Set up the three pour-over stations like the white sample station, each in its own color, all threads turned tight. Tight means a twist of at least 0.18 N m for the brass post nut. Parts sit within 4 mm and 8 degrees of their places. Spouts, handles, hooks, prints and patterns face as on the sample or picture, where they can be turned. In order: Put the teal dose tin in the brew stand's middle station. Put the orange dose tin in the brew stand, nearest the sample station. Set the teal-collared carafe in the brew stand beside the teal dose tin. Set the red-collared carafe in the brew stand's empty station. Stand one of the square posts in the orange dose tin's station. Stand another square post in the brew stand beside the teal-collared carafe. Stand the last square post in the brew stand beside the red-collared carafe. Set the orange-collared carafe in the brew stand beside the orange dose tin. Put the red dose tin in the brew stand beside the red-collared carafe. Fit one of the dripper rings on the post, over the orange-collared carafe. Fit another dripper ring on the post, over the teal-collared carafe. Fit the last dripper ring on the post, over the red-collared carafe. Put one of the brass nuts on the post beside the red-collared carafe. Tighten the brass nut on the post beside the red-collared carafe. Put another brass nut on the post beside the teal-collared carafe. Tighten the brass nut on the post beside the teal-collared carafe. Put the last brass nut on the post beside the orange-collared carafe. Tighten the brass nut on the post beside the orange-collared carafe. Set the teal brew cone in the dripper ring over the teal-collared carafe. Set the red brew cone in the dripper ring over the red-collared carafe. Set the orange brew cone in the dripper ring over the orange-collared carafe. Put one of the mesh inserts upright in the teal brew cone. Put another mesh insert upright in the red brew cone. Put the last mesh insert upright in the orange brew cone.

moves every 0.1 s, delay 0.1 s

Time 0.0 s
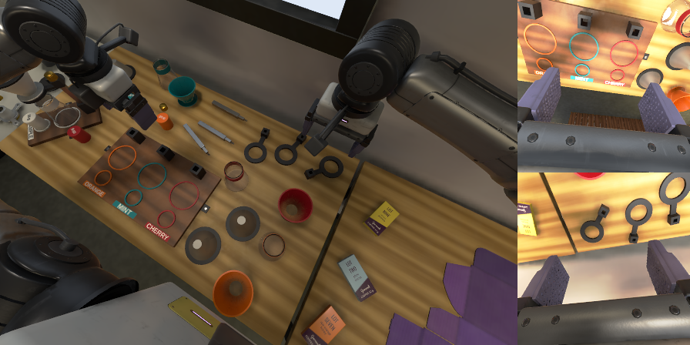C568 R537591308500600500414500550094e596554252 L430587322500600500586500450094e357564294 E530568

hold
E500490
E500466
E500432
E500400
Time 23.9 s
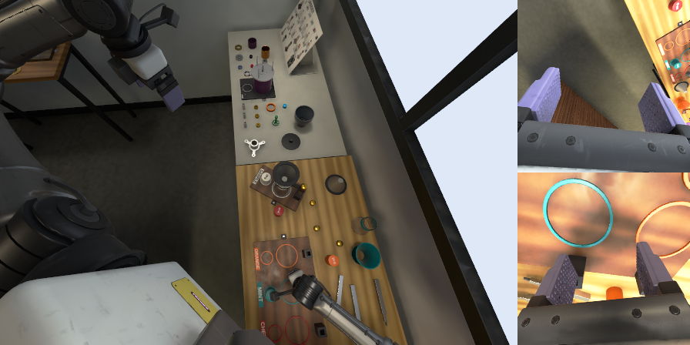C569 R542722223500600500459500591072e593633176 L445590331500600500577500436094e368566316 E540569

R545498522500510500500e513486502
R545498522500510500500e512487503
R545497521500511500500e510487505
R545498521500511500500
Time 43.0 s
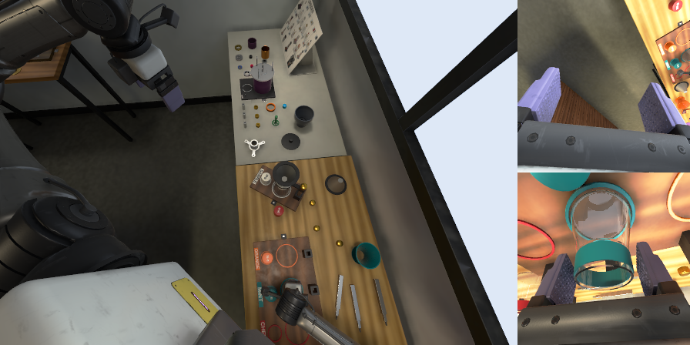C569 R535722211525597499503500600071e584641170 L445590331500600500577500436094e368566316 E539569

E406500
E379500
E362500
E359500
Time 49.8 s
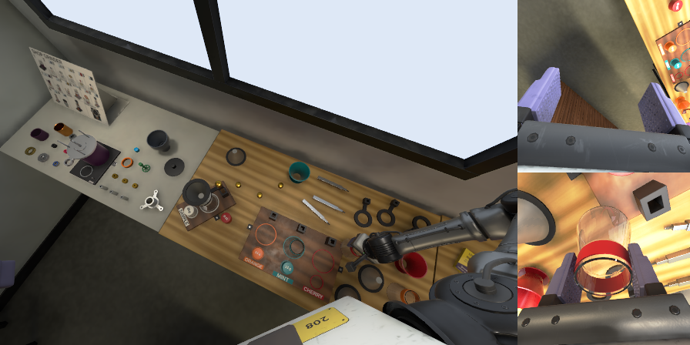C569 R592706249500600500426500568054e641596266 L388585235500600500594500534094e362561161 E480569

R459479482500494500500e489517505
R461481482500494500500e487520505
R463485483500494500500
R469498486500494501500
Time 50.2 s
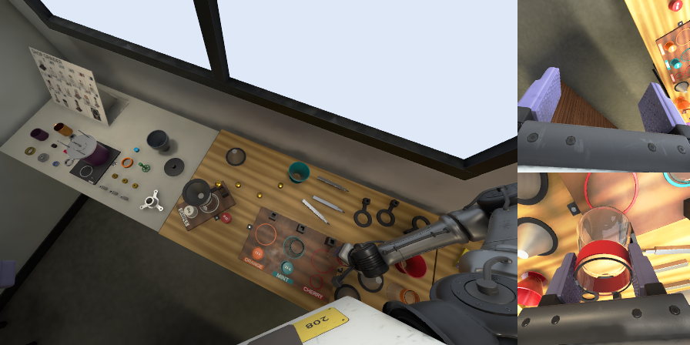C569 R572697240500600500420500560054e634606268 L388585235500600500594500534094e362561161 E480569

R478513490500495501500
R489527495500496500500
R497534498500496500500
R500529500e488514501
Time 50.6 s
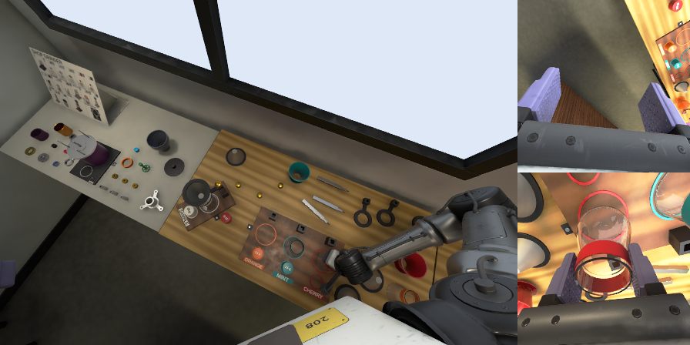C569 R566707237500600500416500554054e628616268 L388585235500600500594500534094e362561161 E480569

R501518500500499500500
R500508501
hold
hold
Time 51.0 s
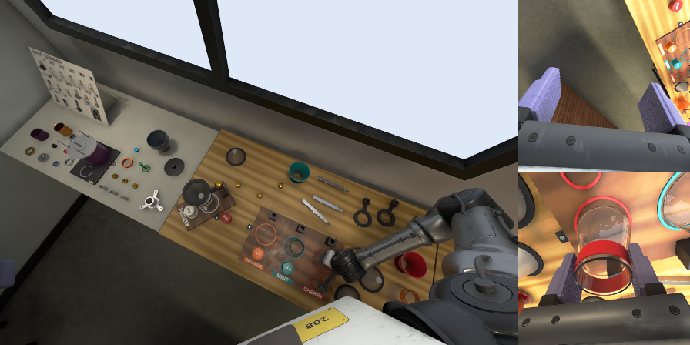C569 R566712237500600500415500553054e625619268 L388585235500600500594500534094e362561161 E480569

hold
R500502500
R501505500499500500500
R500507500
R500508500
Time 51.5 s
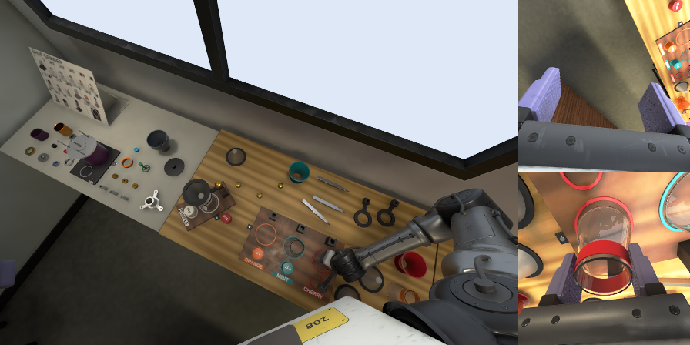C569 R567714238500600499415500553054e625619268 L388585235500600500594500534094e362561161 E480569

R500509500
R500508500
R500504500
hold
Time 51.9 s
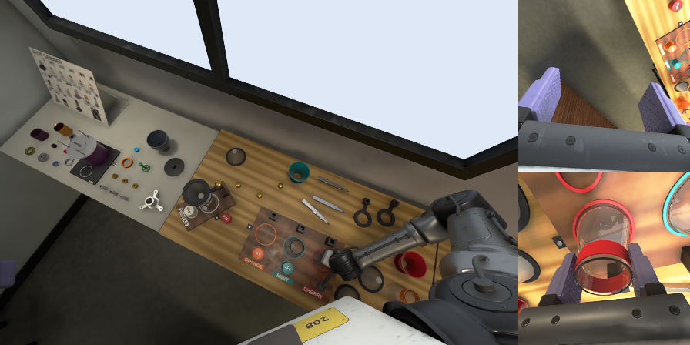C569 R566717237500600499415500553054e624621268 L388585235500600500594500534094e362561161 E480569

hold
hold
R500500500500500500517
hold
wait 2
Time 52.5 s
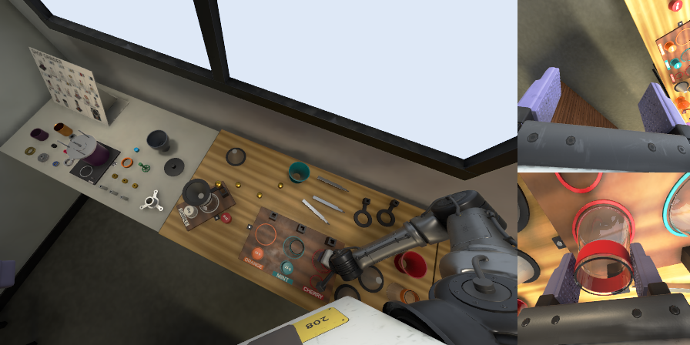C569 R566717237500600499415500553068e624621268 L388585235500600500594500534094e362561161 E480569

hold
hold
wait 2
R500494500
R500485500
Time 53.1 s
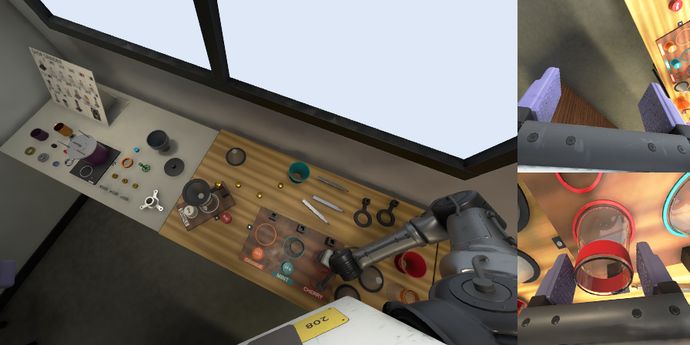C569 R566716237500600499415500553071e624620268 L388585235500600500594500534094e362561161 E480569

R501473500
R501465500e511483505
R500465500
R499471501
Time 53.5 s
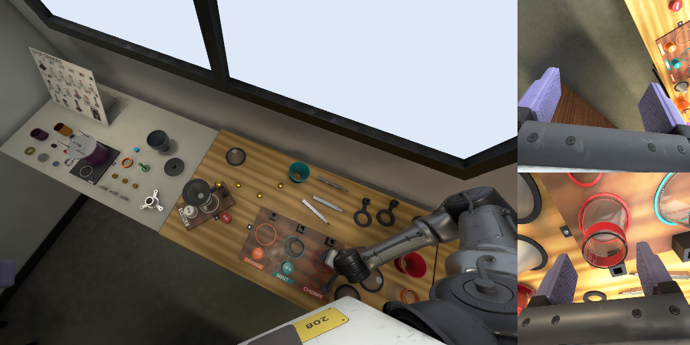C569 R567705237500600499415500553071e628616269 L388585235500600500594500534094e362561161 E480569

R500483499
hold
hold
hold
hold
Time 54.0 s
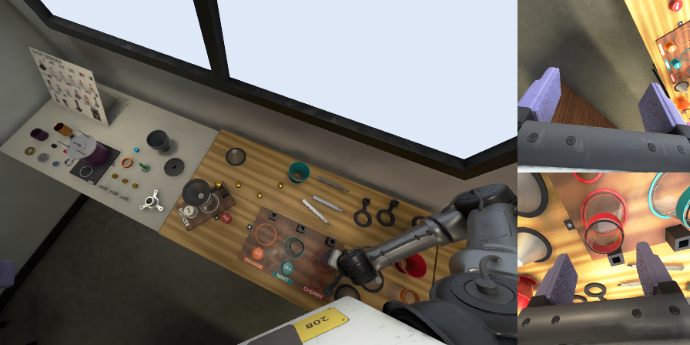C569 R567698237500600499415500553071e630612269 L388585235500600500594500534094e362561161 E480569

R498500501500499500500
R496501502501497500500
R493502503501495501500
R490503504502493502500e496506498
R487503505502491502500e496508495
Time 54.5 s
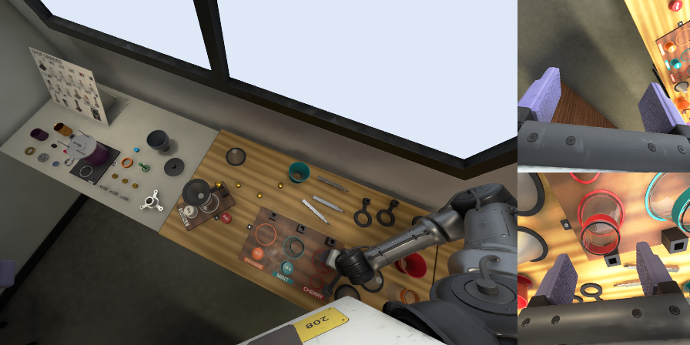C569 R564699238499600500413499549071e629614269 L388585235500600500594500534094e362561161 E480569

R485504505503489502500e495510495
R482504506503487502500e493513495
R479504507504485502500e492514494
R476505508504484502500e491515493
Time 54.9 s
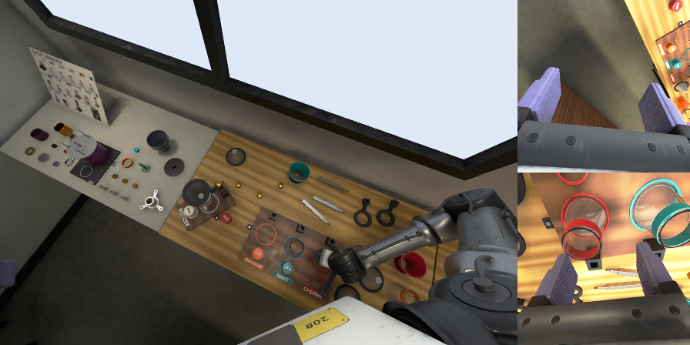C569 R558701241496600504407495535071e627617268 L388585235500600500594500534094e362561161 E480569

R475505509505483502500e490516492
R473504510506481503500e490517491
R472503510506481502500e489518489
R471503511507480501500e488519487
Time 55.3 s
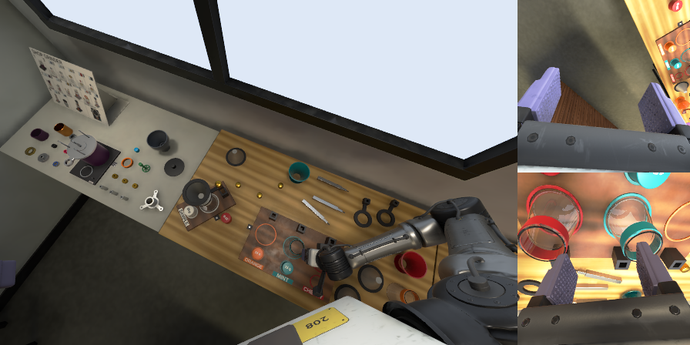C569 R546703245490599510401489505071e621626263 L388585235500600500594500534094e362561161 E480569

R471503511507480500500e487519484
R472503511507480500500e487519482
R472502512507479499500e487520481
R473501513507479498500e486520479
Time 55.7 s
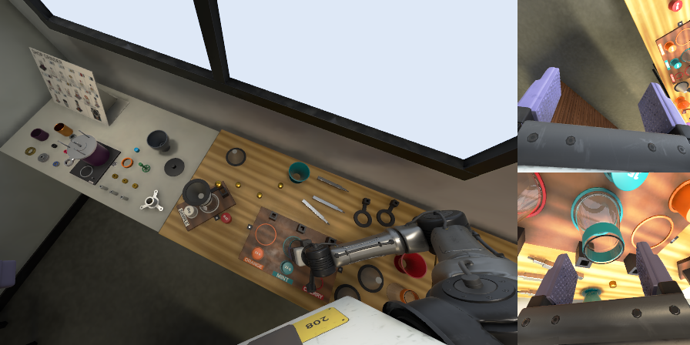C569 R535704249486598516403490479071e617633258 L388585235500600500594500534094e362561161 E480569

R475501514507480497500e485519477
R478501515507481496500e485517475
R481501516506482496500e485517473
R483500517504484496500e485516471
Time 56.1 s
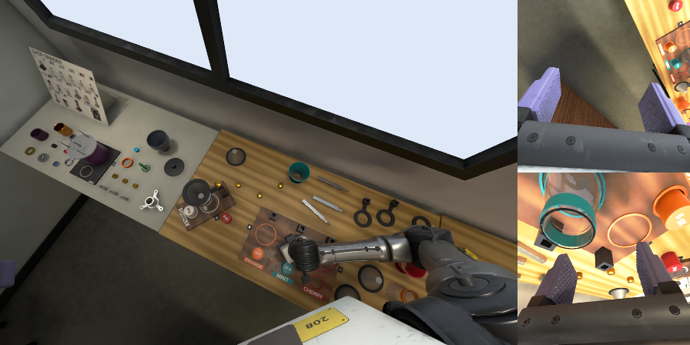C569 R523705256485596522415499447071e609642245 L388585235500600500594500534094e362561161 E480569

R487499520502486496500e485514470
R492498524501488498500e486512469
R498499526500491500500e488510470
R503498526499494501500e489507472
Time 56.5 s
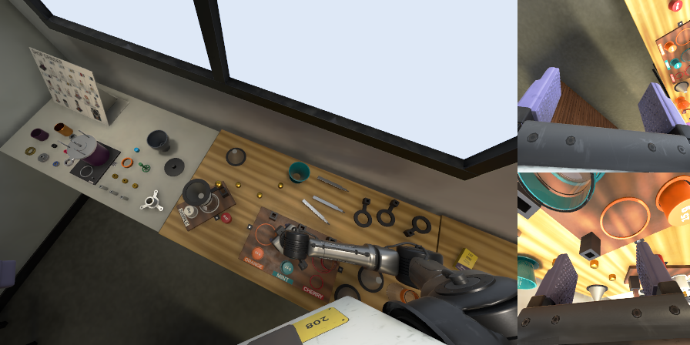C569 R519704266485597521427504432071e603648233 L388585235500600500594500534094e362561161 E480569

R508497526498496502500e490505473
R514498526498498504500e491504473
R519499524499499504500e493503474
R523499522500499503500e493502475
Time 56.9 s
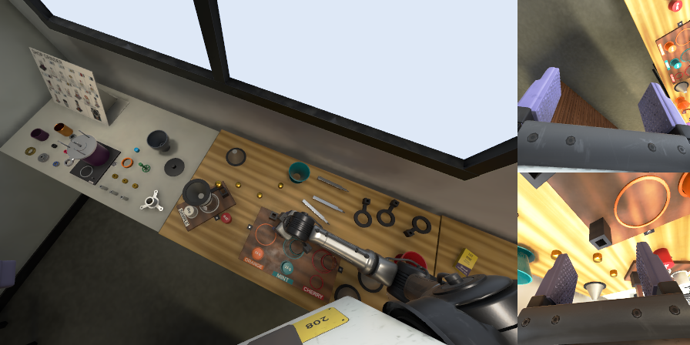C569 R523704277480596517431498428071e599650221 L388585235500600500594500534094e362561161 E480569

R527500520500500503500e493501475
R531501516501500503500e493499475
R534502513502500502500e494498476
R535502510e494498478
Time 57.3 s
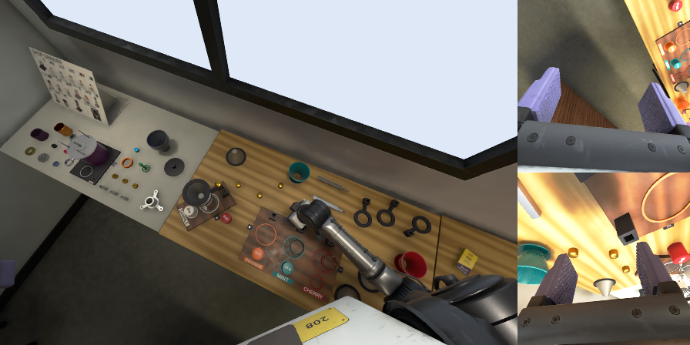C569 R536703284475595517431495427071e596649211 L388585235500600500594500534094e362561161 E480569

R535502507501501501500e494498479
R535502504502501501500e495498480
R535503501502501500500e496497481
R533502500502501500500e496497483
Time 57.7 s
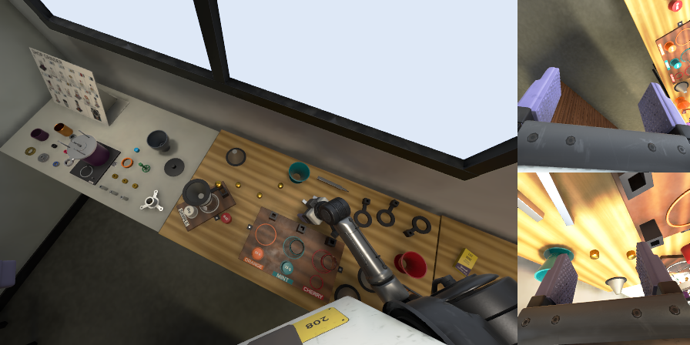C569 R551705287474594520431496428071e594649203 L388585235500600500594500534094e362561161 E480569

R530502499502501499500e496497485
R527502497502501499500e497497486
R524501497e497497488
R521500497501501499500e497498490
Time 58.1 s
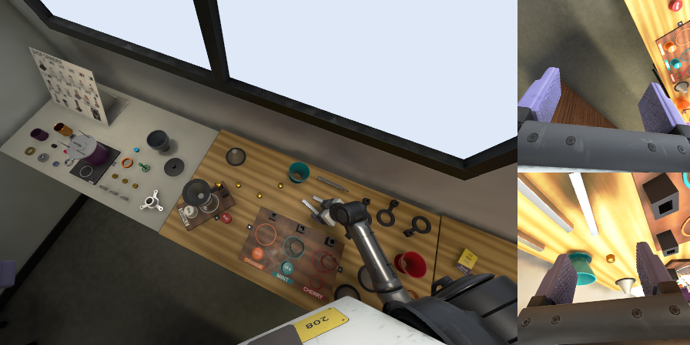C569 R562705286474594522430498429071e593647198 L388585235500600500594500534094e362561161 E480569

R515500497501501499500e498498492
R510500498e499499495
R507500499e499499497
hold
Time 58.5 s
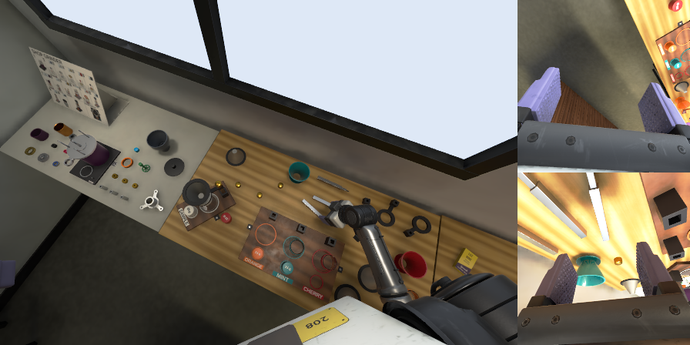C569 R570705285475594524429499429071e593646195 L388585235500600500594500534094e362561161 E480569

hold
hold
R500507500500500499471
R500517500498500497500
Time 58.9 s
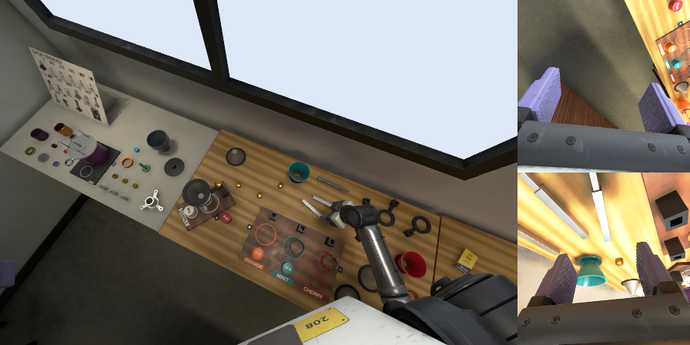C569 R570705285476594524429499429071e592646194 L388585235500600500594500534094e362561161 E480569

R501530499496500495500
R501540499495500494500
R501540499495500495500
R500532499497500497500
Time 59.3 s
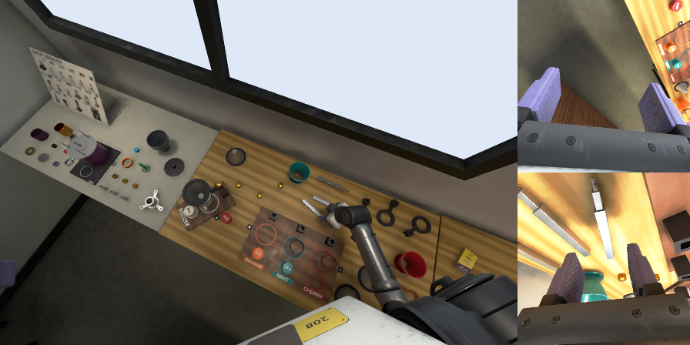C569 R571720285483597518429500429044e589649200 L388585235500600500594500534094e362561161 E480569

R500518500
hold
hold
hold
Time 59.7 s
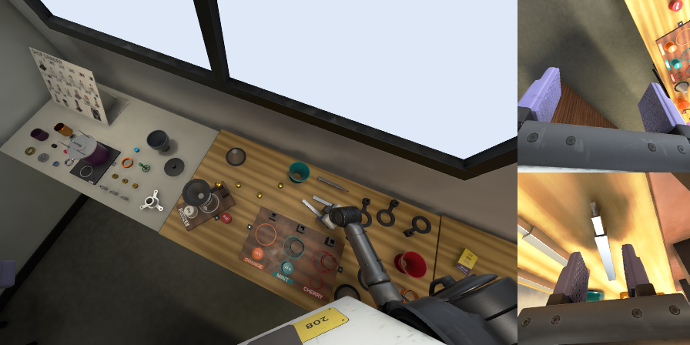C569 R571726285484597517429500429042e588650202 L388585235500600500594500534094e362561161 E480569

R498502502500500500488
R495504506
R490508511499500500500
R488511513e486507515
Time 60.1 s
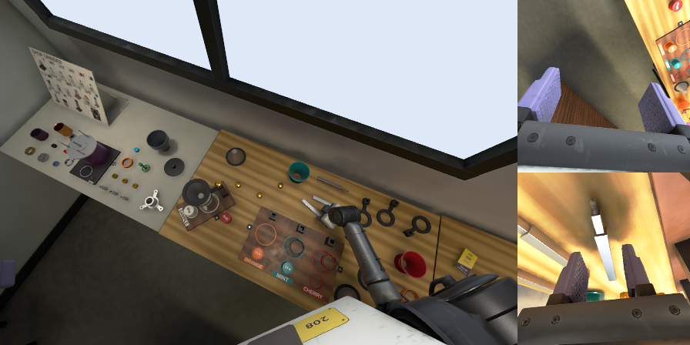C569 R570727286484597517429501429042e588651203 L388585235500600500594500534094e362561161 E480569

R490515510
R494516505
R498514502
R500511501
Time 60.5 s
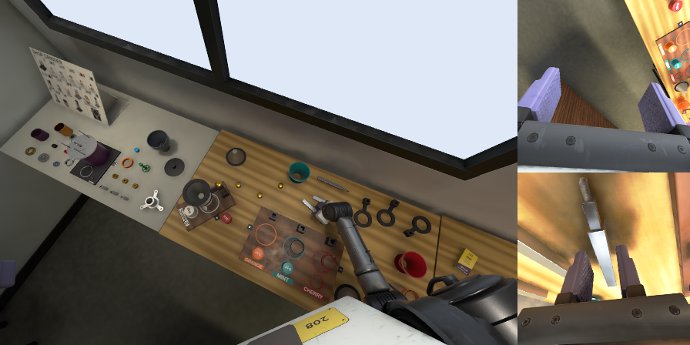C569 R566733290484597516429500429030e583653209 L388585235500600500594500534094e362561161 E480569

R500506500
hold
hold
R500500500500500500470
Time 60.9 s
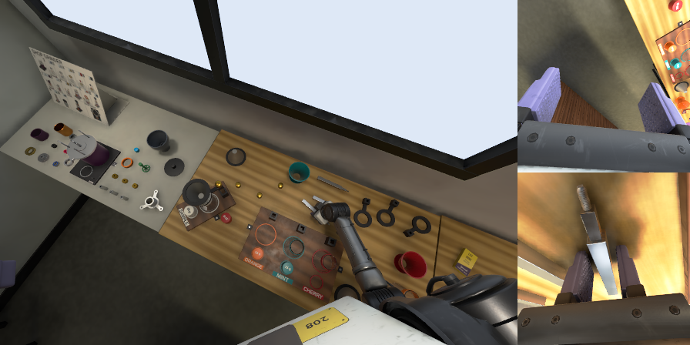C569 R566736290484597516429500429030e582654211 L388585235500600500594500534094e362561161 E480569

hold
hold
hold
hold
hold
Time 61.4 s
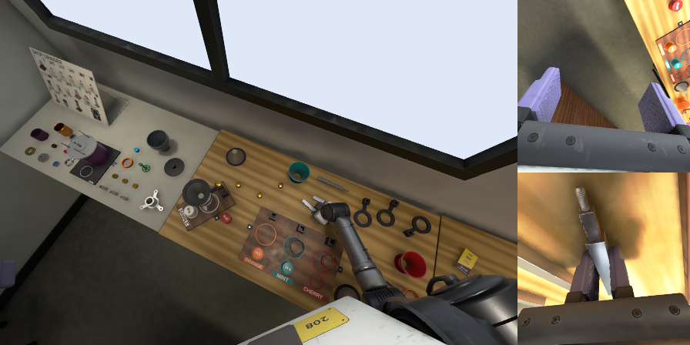C569 R566736290484597516429500429016e582654211 L388585235500600500594500534094e362561161 E480569

hold
hold
R501492500500498498500
R501483500501496495500
R500471501502493491500
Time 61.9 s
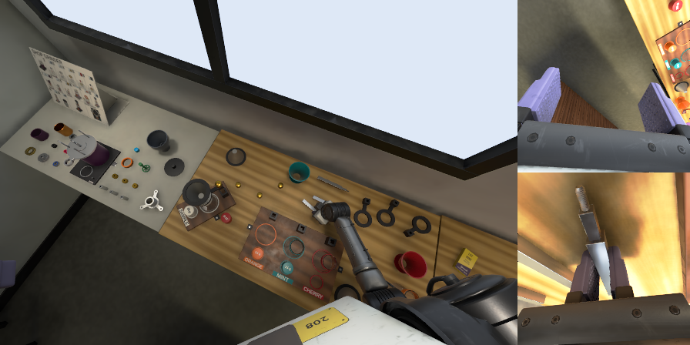C569 R566733290487598516431503427016e583653209 L388585235500600500594500534094e362561161 E480569

R498465500502490488500
R494469499503489486500
R489479499503488486500
R485485498503488486500
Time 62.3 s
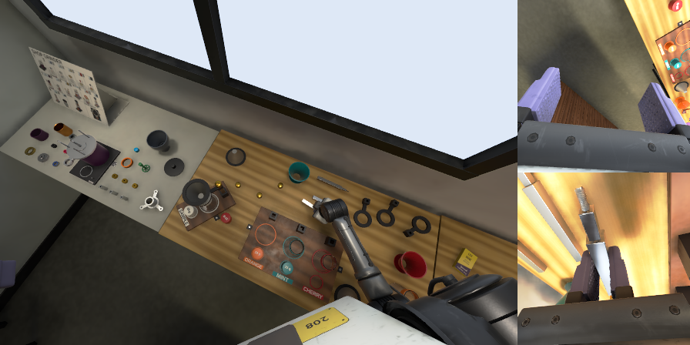C569 R563721289504598519446518418016e584652206 L388585235500600500594500534094e362561161 E480569

R484487498503488486500
R484488498502488486500
R484489498502488486500
R484489499503488487500e491502500
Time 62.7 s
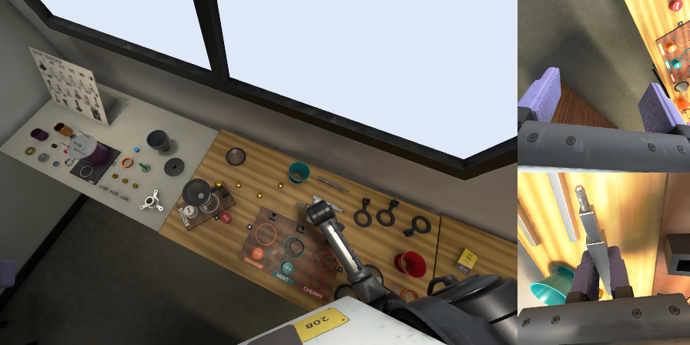C569 R556715289521595524467530411016e582653206 L388585235500600500594500534094e362561161 E480569

R483488498503488487500
R483488498503489486500
R484488499503489486500
R484488499503488486500
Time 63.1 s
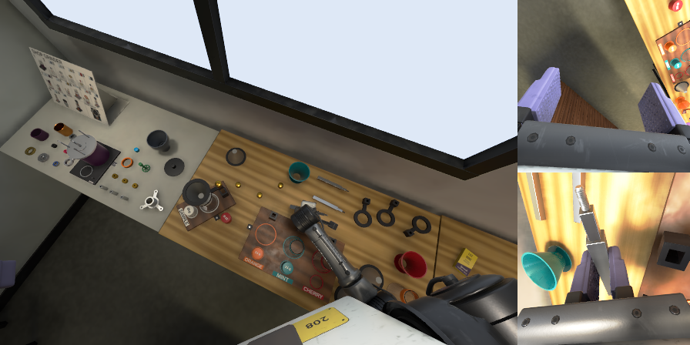C569 R549710288535588533490539408016e579654207 L388585235500600500594500534094e362561161 E480569

R483488498502488486500
R483488498502488486500
R483487499503488486500
R483487498503488486500
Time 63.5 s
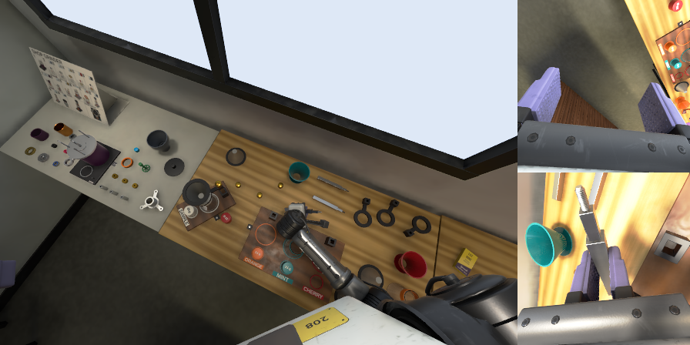C569 R542705287546577544515541410016e576654209 L388585235500600500594500534094e362561161 E480569

R483488498503488486500
R483488499503488486500
R483487499502489486500
R482487498502489486500
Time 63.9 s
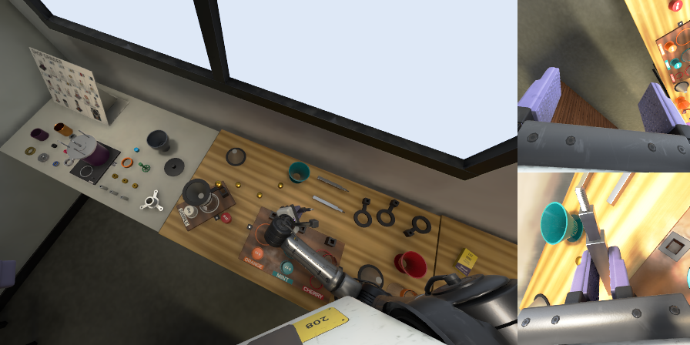C569 R535700286552565555539539417016e574655211 L388585235500600500594500534094e362561161 E480569

R481487499503488486500
R482488499503488487500
R483487499503488486500
R482487499503488486500
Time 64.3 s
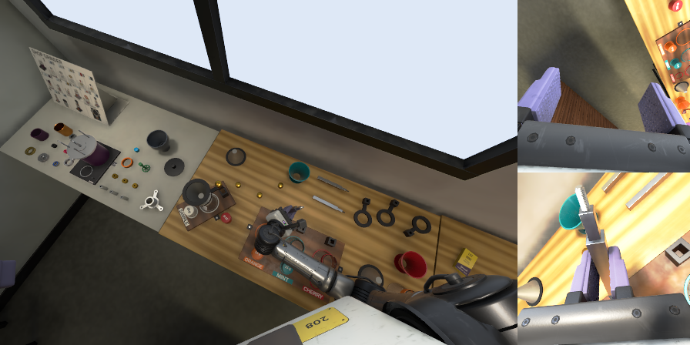C569 R527694286554551567561532427016e572656215 L388585235500600500594500534094e362561161 E480569

R482488498502488486500
R481487498502488486500
R481487499503489486500
R483492499503489486500
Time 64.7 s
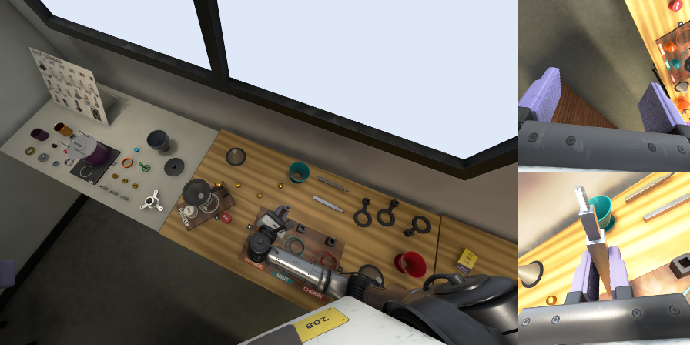C569 R520690285551539577576521439016e570656217 L388585235500600500594500534094e362561161 E480569

R485498499503488487500
R490510500502488487500
R495520501502490488500
R498520501502492491500
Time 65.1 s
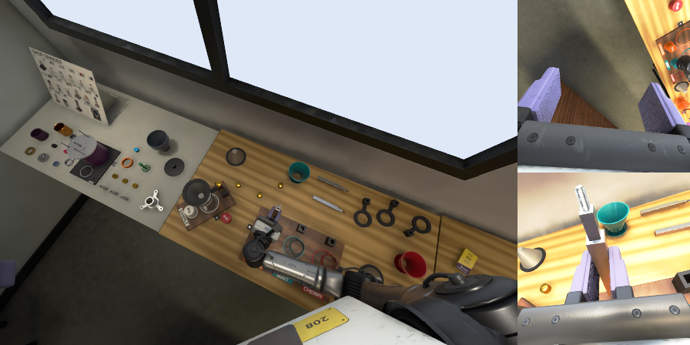C569 R514691285544527586588506453016e569657220 L388585235500600500594500534094e362561161 E480569

R499515500501495494500
R500508500
R500502500500499499500
hold
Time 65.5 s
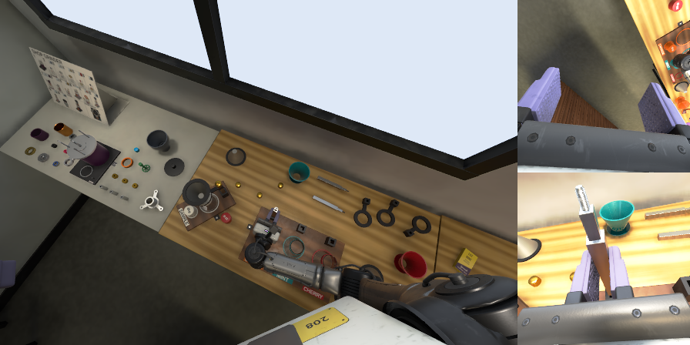C569 R514697285540522589591500459016e568657222 L388585235500600500594500534094e362561161 E480569

hold
R500502500
R500504500
R500507501
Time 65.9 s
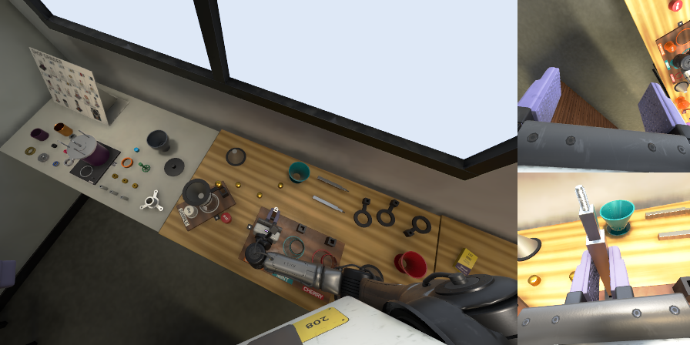C569 R514698285540522589591499459016e568657222 L388585235500600500594500534094e362561161 E480569

R500509501
R500511500
R500512499
R500514500
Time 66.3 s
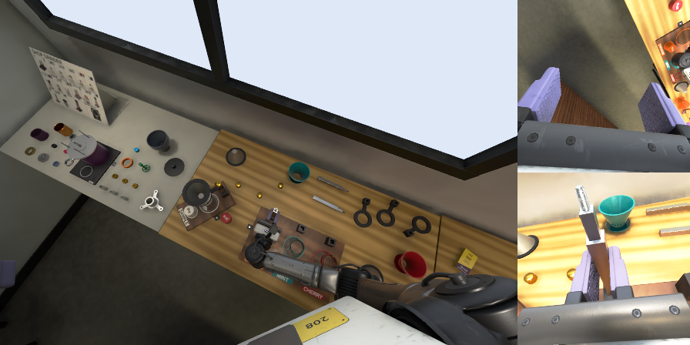C569 R514702285540522589591500459016e567657223 L388585235500600500594500534094e362561161 E480569

R500517499
R500520499
R500520500499500501500
R500518500
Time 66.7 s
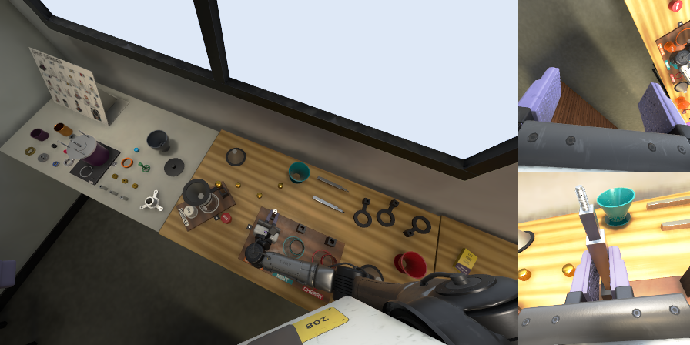C569 R514709285540521589591500459016e562657224 L388585235500600500594500534094e362561161 E480569

R500514499
R500509499
hold
hold
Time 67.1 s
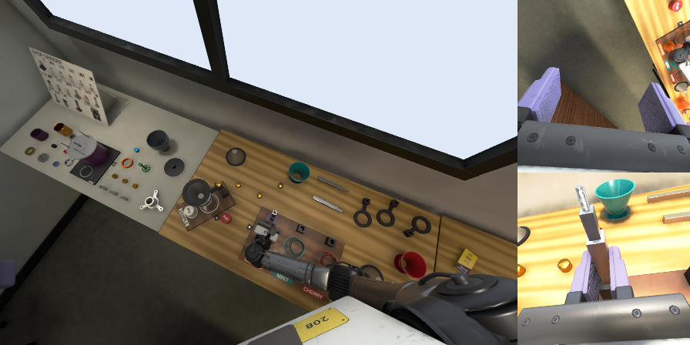C569 R514713285540522589591500459016e560657224 L388585235500600500594500534094e362561161 E480569

hold
R500502499499500500514
hold
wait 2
R500500500500500501500
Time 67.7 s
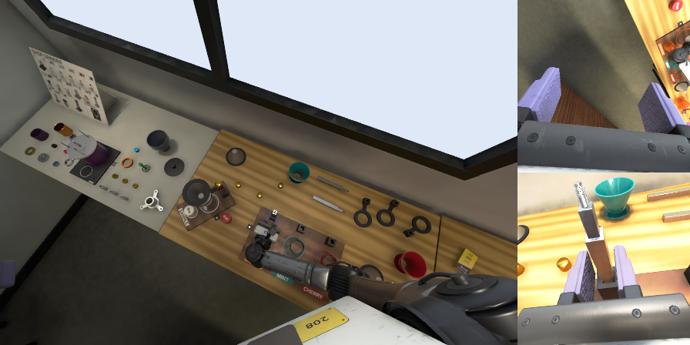C569 R514713285540522589591500459030e560657224 L388585235500600500594500534094e362561161 E480569

hold
hold
hold
R497499494
R494496488
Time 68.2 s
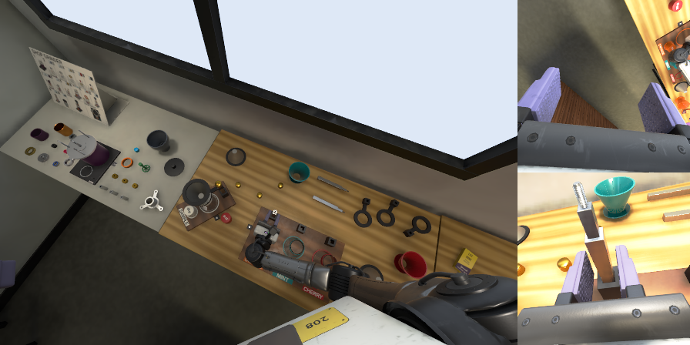C569 R514713285540522589591500459030e560657224 L388585235500600500594500534094e362561161 E480569

R491491481499501501500
R491484479499503504500
R493473484498506508500
R498465492496508512500
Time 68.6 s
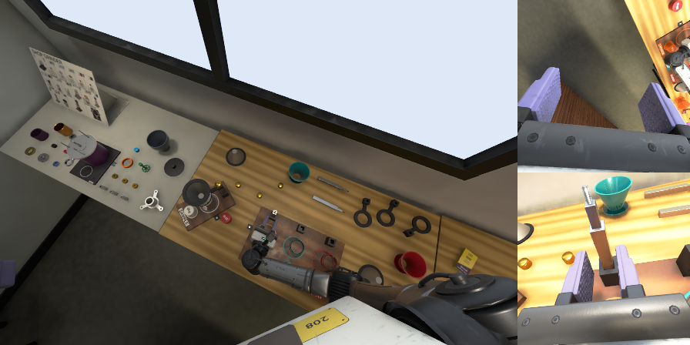C569 R510708277542525587590504456030e561657218 L388585235500600500594500534094e362561161 E480569

R503463499495509514500e514499489
R507466501495510515513e512499491
R511474502495511515500e511499491
R517483503495511515500
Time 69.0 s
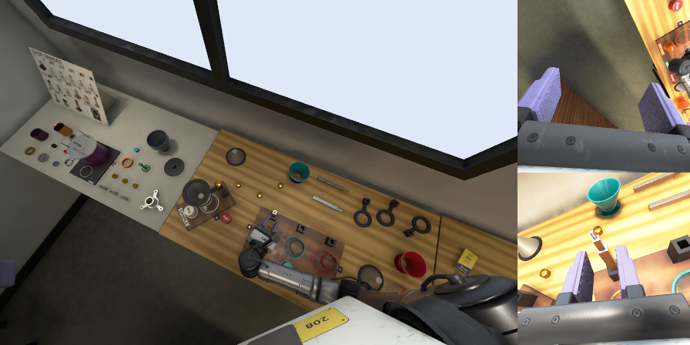C569 R512693276546541579580518443030e566656213 L388585235500600500594500534094e362561161 E480569

R524493506495510515500
R529501507495510515500
R532506508495511514500
R532508508495511515500
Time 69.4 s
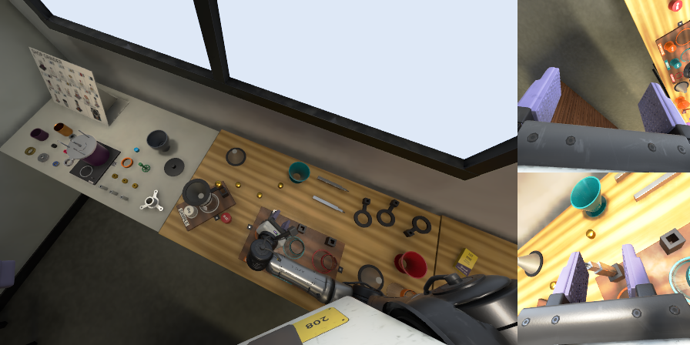C569 R523691278546558567565530430043e574655209 L388585235500600500594500534094e362561161 E480569

R533508508495510515500
R533508508495510515500
R533509508495510515500
R532509509495510515500
